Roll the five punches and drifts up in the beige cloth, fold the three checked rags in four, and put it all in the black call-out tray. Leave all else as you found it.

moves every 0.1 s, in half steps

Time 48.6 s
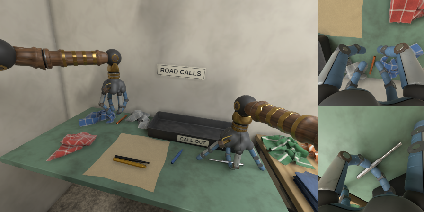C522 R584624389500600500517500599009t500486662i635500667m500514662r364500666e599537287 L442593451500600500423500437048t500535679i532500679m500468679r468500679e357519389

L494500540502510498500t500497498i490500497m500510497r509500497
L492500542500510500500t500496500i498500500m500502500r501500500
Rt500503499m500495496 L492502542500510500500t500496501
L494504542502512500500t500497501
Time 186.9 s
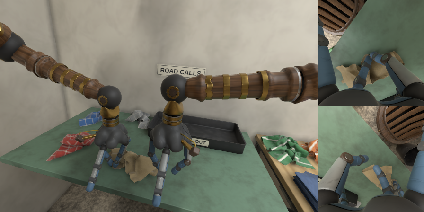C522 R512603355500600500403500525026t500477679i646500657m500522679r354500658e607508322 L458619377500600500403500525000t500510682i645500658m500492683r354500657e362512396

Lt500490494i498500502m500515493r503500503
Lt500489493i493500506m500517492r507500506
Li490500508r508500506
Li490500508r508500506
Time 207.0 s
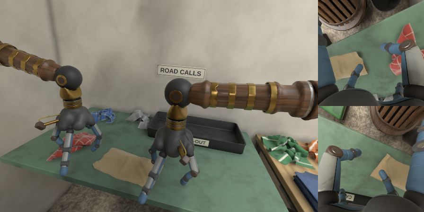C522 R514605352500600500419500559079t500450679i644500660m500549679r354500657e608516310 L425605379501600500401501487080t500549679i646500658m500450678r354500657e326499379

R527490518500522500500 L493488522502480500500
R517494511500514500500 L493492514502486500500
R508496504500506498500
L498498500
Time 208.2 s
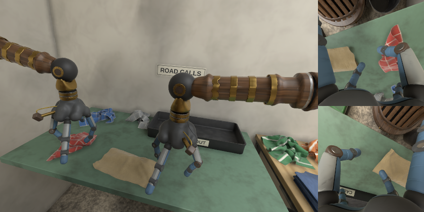C522 R517601358500600500415500553081t500450679i644500660m500550679r354500657e609512314 L417599385500600500403500477054t500535679i646500658m500462678r354500657e320493375

R483496511500468500500 L473482509500506500500t500489500m500511500e484464497
R483496511500468500500 L473482509500506500500t500495500m500510500
R483494511500468502500 L473484509500506500500t500497500m500505500
R483496511500468502500 L474484507500506500500m500501500
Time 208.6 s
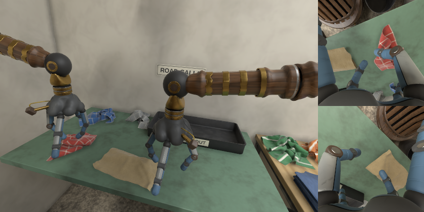C522 R513601361500600500405500530081t500450679i644500660m500550679r354500657e607508323 L412596387500600500402500482033t500526679i646500658m500473679r354500657e316485373

R481496511502468500500 L472484506500506500500t500496498i499500501m500504498r501500501
R481498511502468500500 L474484507500506500500t500499500i500500499m500502500r501500500
R481498513500470500500 L473486509500506500500t500497499i499500501m500505499r501500501
R481498513500470500500 L473486509500506500500t500495497i495500504m500508496r503500503
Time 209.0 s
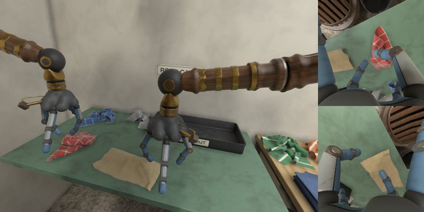C522 R509600364500600500400500506081t500450679i644500660m500550679r354500657e604504331 L405592389500600500401500486028t500523678i645500658m500475678r357500660e312479370

R479498513500468500500 L473488509500506500500t500501501i501500499m500500501r496500496
R479498513500468500500 L473488509500506500500r497500497
R479498515502468500500 L473490509500504500500
R477500513502468502500 L476490507500504500500
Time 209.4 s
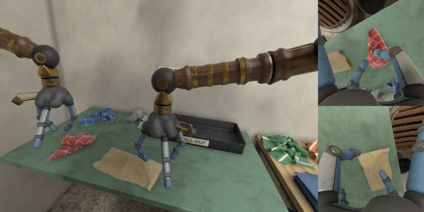C522 R504600368501600500402501481081t500450679i644500660m500550679r354500657e599500340 L399590392501600500400501491028t500524679i645500658m500476679r354500658e309473367

R477500513500468502500 L476490507500506502500t500501500
R477500515500470500500 L475490509500506502500
R477502515500470500500e472480540 L475490509500506500500
R475504515500468500500 L476492507502506500500
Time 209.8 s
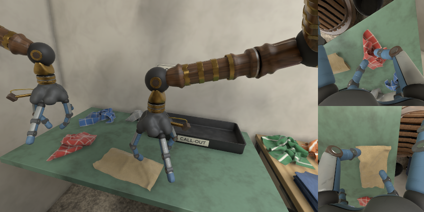C522 R498601371500600500409500458081t500450679i644500660m500550679r354500657e594496348 L394588394500600499400500495029t500525679i646500657m500476679r354500657e307468364

R473504515502468500500 L474492507502504500500
R471504516502468500500 L476492507500504500500
R471504516500468500500 L476492507500506500500
R471506516500470502500 L476492507500506500500e498478496
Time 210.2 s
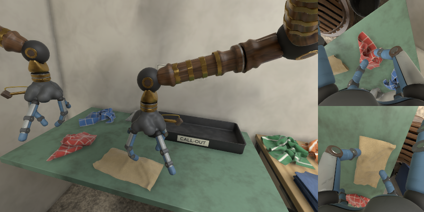C522 R492602375501600500423501436081t500450679i644500660m500550679r354500657e587494356 L388587396500600500400500499029t500525679i646500657m500476679r354500657e305464361

R471506516500470502500 L476492507500506500500e496476496
R471506518500468500500 L476492507500506500500
R467508518502468500500 L473492509
R465510518502468500500 L476494507500504500500
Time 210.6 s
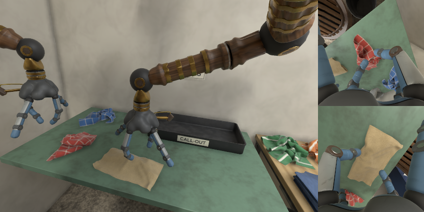C522 R485604380500600500441500419081t500450679i644500660m500550679r354500657e579492362 L382586398500600500400500503029t500525679i646500657m500476679r354500657e303459359

R467508518500468500500 L478496507500506500500
R469508518500470500500 L478496507502506500500
R475508515502476502500 L482496505502504500500
R481504509502484502500 L488496503500502500500
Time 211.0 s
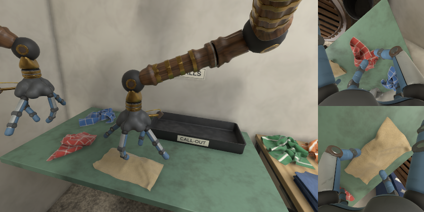C522 R477606384500600500460500408081t500450679i644500660m500550679r354500657e571491368 L377585400500600500400500507029t500525679i646500657m500476679r354500657e302457356

L496498500
R500500498500498500500 L500498498
R502500498
hold
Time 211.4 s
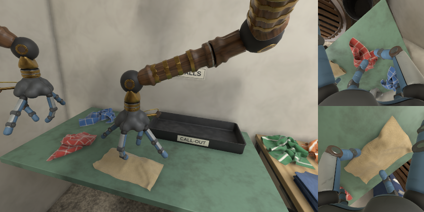C522 R476606385500600500464500407081t500450679i644500660m500550679r354500657e569491368 L376585401500600500400500508029t500525679i646500657m500476679r354500657e302456356

hold
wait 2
L504498496
hold
hold
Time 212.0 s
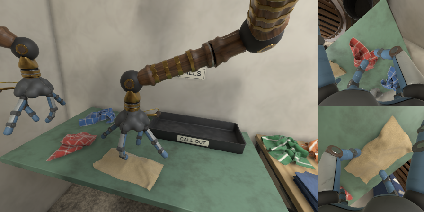C522 R476606385500600500464500407081t500450679i644500660m500550679r354500657e569491368 L376585400500600500400500508029t500525679i646500657m500476679r354500657e302456356

hold
R500504498
R502512498
R502520496
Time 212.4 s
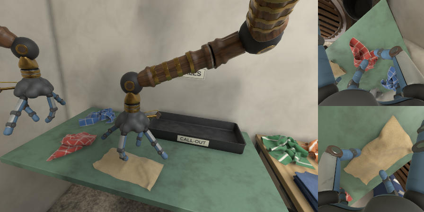C522 R476608385500600500464500407081t500450679i644500660m500550679r354500657e569492368 L376585400500600500400500508029t500525679i646500657m500476679r354500657e302456356

R502526496e490510501
R500528498
R502528498
R502530496
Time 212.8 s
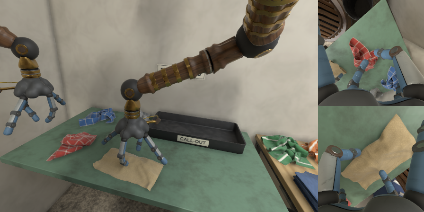C522 R476615384500600500464500407081t500450679i644500660m500550679r354500657e567495368 L376585401500600500400500508029t500525679i646500657m500476679r354500657e302456356

R502528496
R502520498
R502514498
hold
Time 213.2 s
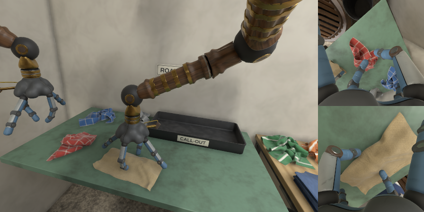C522 R477619384500600500464500407081t500450679i644500660m500550679r354500657e566499367 L376585400500600500400500508029t500525679i646500657m500476679r354500657e302456356

hold
R502498498500502500500
hold
Rt500503500i502500498m500497500
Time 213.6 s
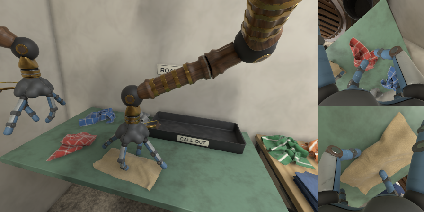C522 R477619384500600500463500407081t500450679i644500660m500550679r354500657e566499367 L376585400500600500400500508029t500525679i646500657m500476679r354500657e302456356

Rt500505500m500495500
Rt500505500
Rt500505500m500495500
Rt500505500m500495500
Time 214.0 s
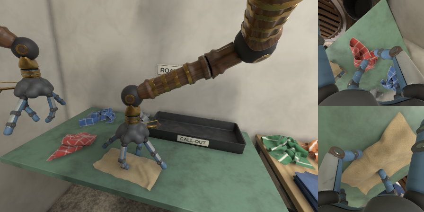C522 R477619384500600500463500407069t500456679i643500660m500545679r354500657e566499367 L376585400500600500400500508029t500525679i646500657m500476679r354500657e302456356

Rt500505500m500495500
Rt500505500m500495500
Rt500505500m500495500
Rt500506500m500495500
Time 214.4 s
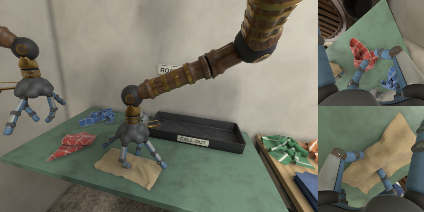C522 R477619385500600500463500407060t500460680i643500660m500539679r354500657e566499367 L376585401500600500400500508029t500525679i646500657m500476679r354500657e302456356

Rt500506499m500495500
Rt500507499m500495500
Rt500502499m500494500
Rm500494500
Rm500494499
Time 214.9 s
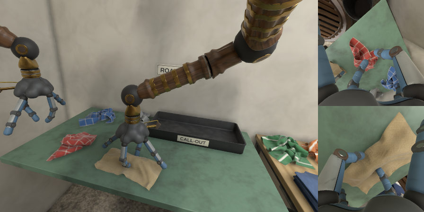C522 R477619384500600500463500407053t500462679i643500660m500535680r354500657e566499367 L376585400500600500400500508029t500525679i646500657m500476679r354500657e302456356

Rm500493499
Rm500497499
Rt500505498i502500498m500493497r502500502
Rt500509497i498500501m500489495r507500506
Rt500510497i494500505m500487495
Rt500509497i492500506r508500506
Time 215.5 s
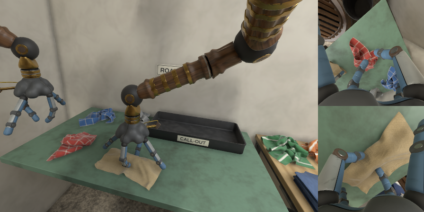C522 R477619384500600500463500407051t500463679i638500664m500534679r359500661e566499367 L376585400500600500400500508029t500525679i646500657m500476679r354500657e302456356

Ri494500505r508500506
Rt500505498i497500502m500490496r508500506
Ri502500499r508500505
Ri503500498r508500505
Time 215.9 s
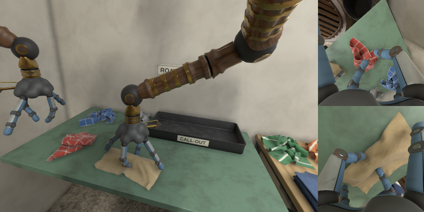C522 R477619384500600500463500407050t500464679i631500669m500534680r366500667e566499367 L376585400500600500400500508029t500525679i646500657m500476679r354500657e302456356

Rt500506498i501500499m500488495r507500504
Rt500507498m500487495r507500504
R500500498t500508497m500486494r505500503
R500498498t500506498i498500501m500488495r502500501
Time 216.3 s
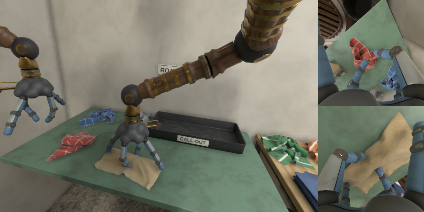C522 R476619384500600500463500407049t500465678i633500668m500533680r376500673e566499367 L376585400500600500400500508029t500525679i646500657m500476679r354500657e302456356

R502498498t500504498i499500501m500490496r497500498
R502498498t500503499i499500500r494500496
R502496498t500504499i501500499m500492497r494500496
R502496498t500505498i502500498m500492496r497500498
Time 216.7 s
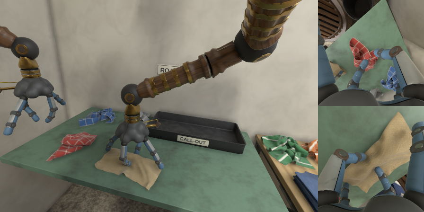C522 R476618384500600500463500407042t500467678i631500669m500529678r372500670e567498367 L376585400500600500400500508029t500525679i646500657m500476679r354500657e302456356

R502496498t500505498i498500501m500491496r500500501
R502494498t500505498i495500503m500491496r502500502
R500494500t500505498i494500504m500490496r504500503
R500494500t500504499i494500504m500491496r505500503
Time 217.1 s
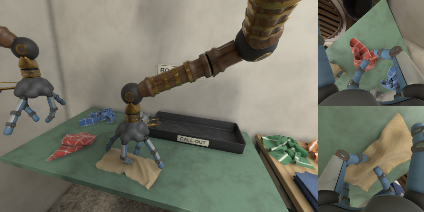C522 R477617384500600500463500407033t500472676i629500670m500524676r371500671e567498367 L376585400500600500400500508029t500525679i646500657m500476679r354500657e302456356

Rt500504499i494500503m500491496r505500503
Rt500504499m500490496r505500502
Rt500504498i495500502m500493497r505500502
Rt500504499i494500503m500495498r505500502
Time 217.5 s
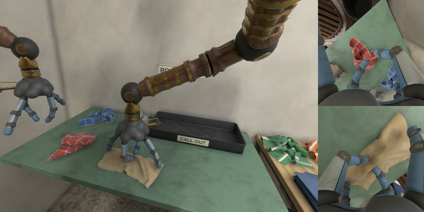C522 R477617385500600500463500407019t500476675i622500674m500515672r378500674e567497367 L376585401500600500400500508029t500525679i646500657m500476679r354500657e302456356

Rm500496499r505500502
Rt500502500i495500502r504500502
Rt500502500m500498500r503500502
Rt500503500m500498500r502500501
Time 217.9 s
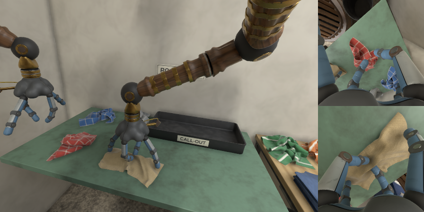C522 R476617385500600500463500407010t500480674i616500677m500510671r383500676e567497367 L376585400500600500400500508029t500525679i646500657m500476679r354500657e302456356

Rm500498500
Rt500503499m500497499
Rm500497499
Rt500502499m500497499
Rt500502500
hold
Rm500498500
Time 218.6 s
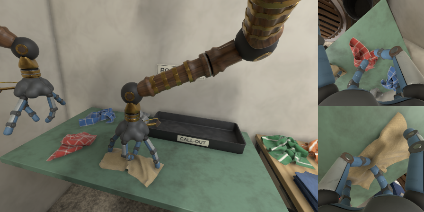C522 R476617385500600500463500407003t500484674i616500677m500506671r384500677e567497367 L376585400500600500400500508029t500525679i646500657m500476679r354500657e302456356

Rt500502500
Rt500506498i501500500m500493497r499500500
Rt500514492i503500499m500482488r497500499
Rt500515491m500481487
Rt500516490m500480485
